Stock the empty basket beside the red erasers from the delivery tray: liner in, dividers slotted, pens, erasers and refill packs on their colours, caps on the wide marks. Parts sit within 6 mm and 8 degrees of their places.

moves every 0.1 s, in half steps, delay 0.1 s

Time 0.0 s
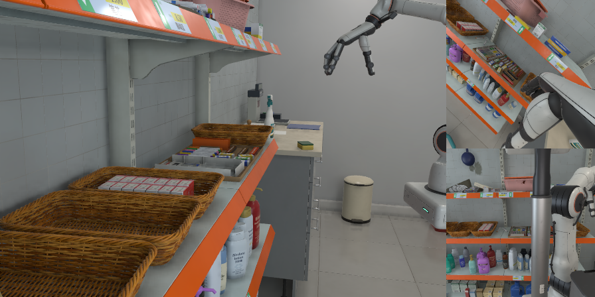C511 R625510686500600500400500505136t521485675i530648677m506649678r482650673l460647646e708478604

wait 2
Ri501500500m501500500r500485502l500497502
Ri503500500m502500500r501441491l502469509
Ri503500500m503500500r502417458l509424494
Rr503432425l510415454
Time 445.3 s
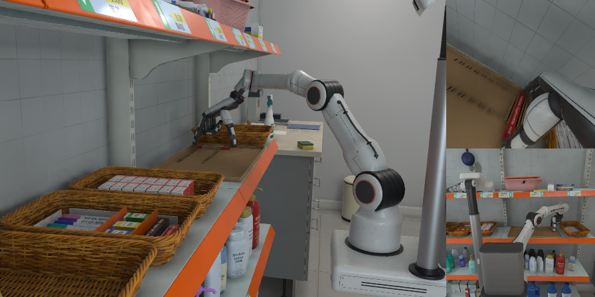C511 R493585695496599487403499523099t522485675i521649676m509562605r486557594l470556585e584528614

R503508497
R503508497
hold
hold
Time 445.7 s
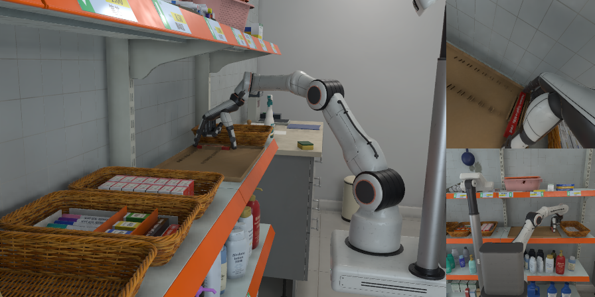C511 R493587695496599487403499523099t522485675i521649676m509562605r486557594l470556585e585528613

R503500499
Rt500511502i500489502
hold
Ri500491501
Ri500495502
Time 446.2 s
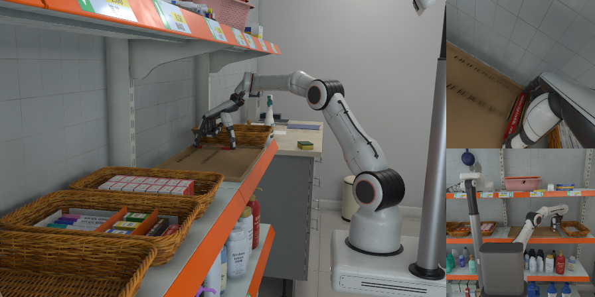C511 R493587695496599487403499523092t522489676i521643677m509562605r486557594l470556585e585528613

Rt500509502i500492503m500500495r500500496l501500496
hold
Ri500491502m500500495r500500496
Rm500500496r500500496l501501496
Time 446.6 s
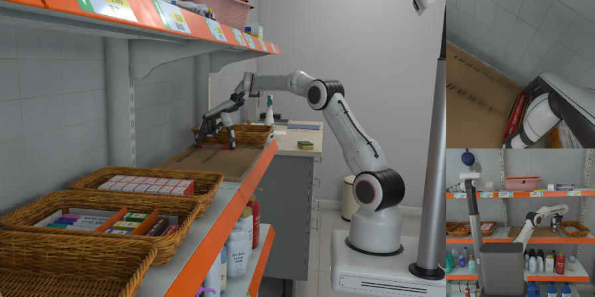C511 R493587695496599487403499523091t522490676i521643678m509562601r486557590l470556582e585528613

Rm500500496r500500496
Rm500500496r500501496l500501497
Rm500500496r500501496l500501497
R501492496m500500496l500501497
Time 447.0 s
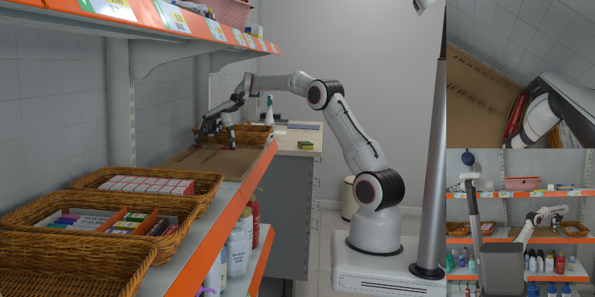C511 R493587695496599487403499523091t522490676i521643678m509562596r486557586l470557577e585528613

R502476494500502500500m500501497r499502498
R501462481500506500500
R497458452496516499500r499502499
R495464423494524498500
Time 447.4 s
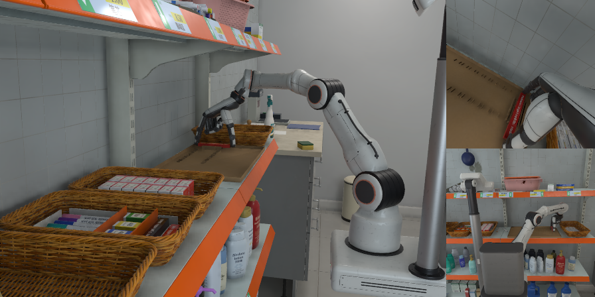C511 R493583694496599486403499525091t521490676i521643678m509563592r486559583l470558575e585526612

R497468405496530500500
R499470399495530502500
R501474396493530506500
R501478396495530509500
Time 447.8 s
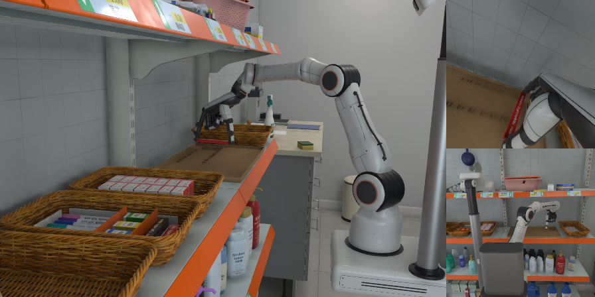C511 R492577675492598483411500545092t521490676i521643678m509563592r485559582l469558575e593514594

R503480396494530511500
R503480396493530512500
R505480397493528512500
R505480395491526512500
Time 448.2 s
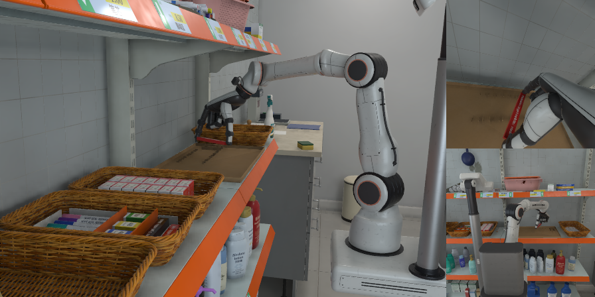C511 R491573653480596482424496565092t521490676i521643678m509563592r485560582l469558575e606506573

R505480397491524512500
R504482399491524512500
R504482399491524512500
R503484401490522509500
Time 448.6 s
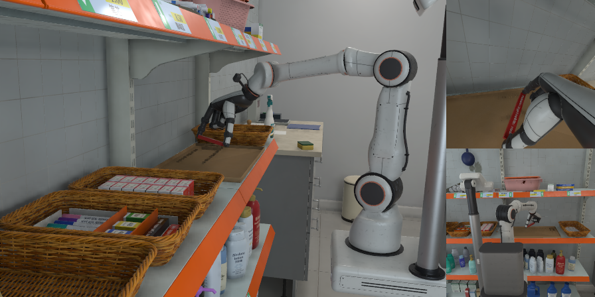C511 R491568630466592482439493579092t521490676i521643678m509563592r485560582l469558575e622505559

R503484403491520507500
R499488416493516506500
R500492438494512504500
R500496461495506502500
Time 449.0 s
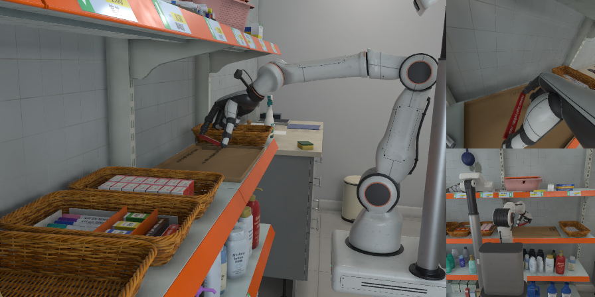C511 R492565609457589484452492587092t521490676i521643678m509563592r485560582l469558575e636508556

R498498482496502500500
hold
hold
R501498503
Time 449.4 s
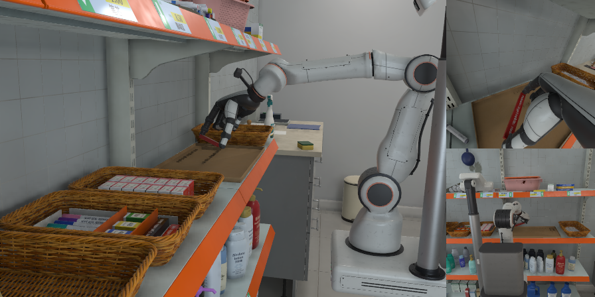C511 R491564604455588484455494589092t521490676i521643678m509563592r485560582l469558575e638508556

B500502500
B500509500
B501520500
B501533500
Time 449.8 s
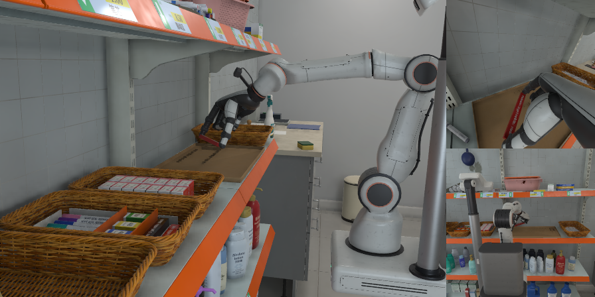C511 R491564603456588483455494589092t521490676i521643678m509563592r485560582l469558575e637508555

B502543500
B502551500
B502559500
B502564500
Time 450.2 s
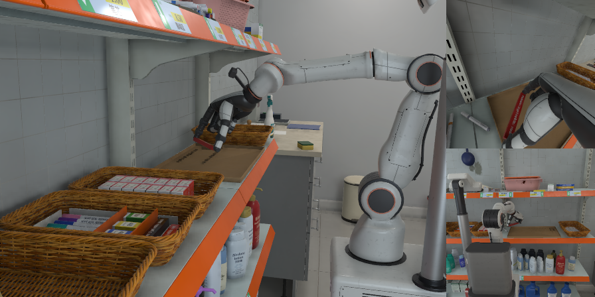C511 R486564586456588483455494589092t521490676i521643678m509563592r485560582l469558575e632508538

B502565500
B502564500
B502562500
B502557500
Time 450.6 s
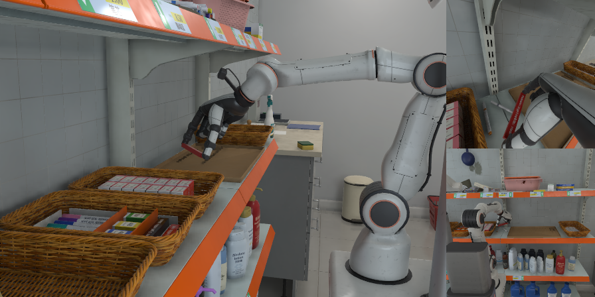C511 R478564559456588483455494589092t521490676i521643678m509563592r485560582l469558575e625508511

B502551500
B501542500
B501531500
B501519500
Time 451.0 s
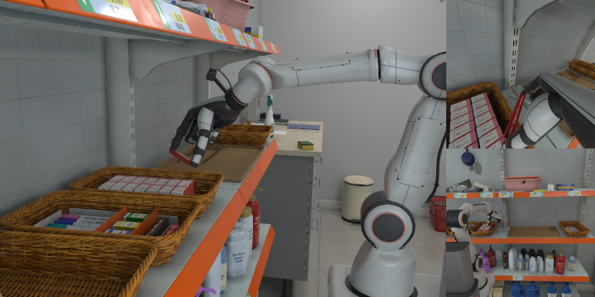C511 R472564537456588484455494589092t521490676i521643678m509563592r485560582l469558575e619508490

B500508500
hold
hold
hold
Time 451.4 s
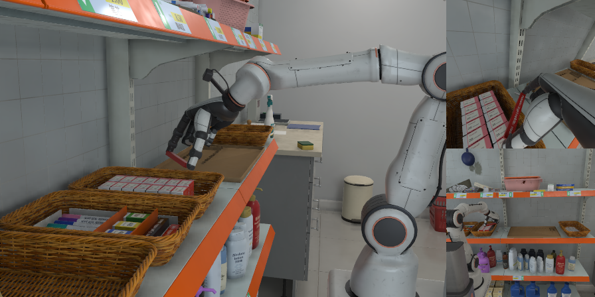C511 R471564533456588483455494589092t521490676i521643678m509563592r485560582l469558575e617508485

hold
R499498480501504498500
R497496456502508494500
R495494430505514491500
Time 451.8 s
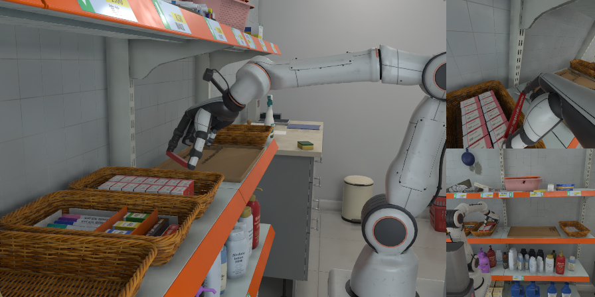C511 R471564531456588484456494590092t521490676i521643678m509563592r485560582l469558575e618508486

R492496414508518490500
R490496402508520490500
R488494395508520490500
R488496391508522490500
